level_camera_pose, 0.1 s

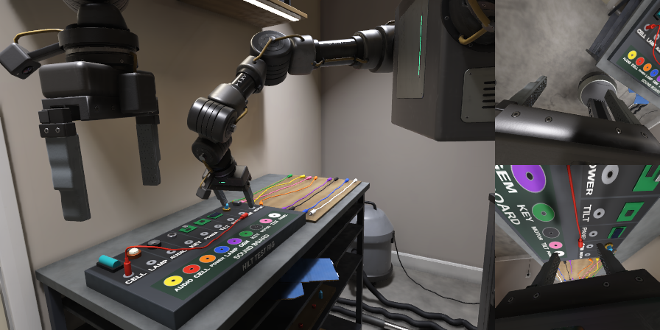R -41 259 821, 21 83 52, -93 1 37, 70. L -138 80 320, 0 100 0, 25 0 97, 110. Base. Camera 364, -1 19 98, 100 5 0
R490565455521583552407501537070 L466520330500600500525500597110 B500500500

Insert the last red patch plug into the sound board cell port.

R490565457522583552408500539070
